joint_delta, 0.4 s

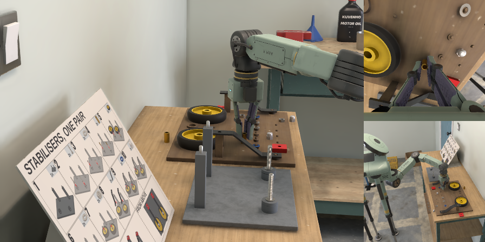R joints -39 109 86 100 71 91 15, 713 -115 48, 0 0 -100, -97 -23 0, 13. Torso joints 579. Base. Camera 859 1385 551, 2 -95 -30, -100 -2 0

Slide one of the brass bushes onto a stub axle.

R443525454488468542551495
